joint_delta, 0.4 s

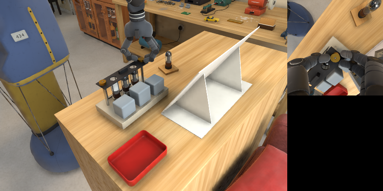R joints 115 6 -101 89 -82 25 143, 741 145 152, 0 0 -100, 87 49 0, 26, tips 0 -25 159, 15 23 160, -15 24 160. Torso joints 505. Camera 1225 -464 593, -48 60 -63, 81 58 -7

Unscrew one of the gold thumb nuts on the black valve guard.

R511498483503517511503492i500492500m500492500
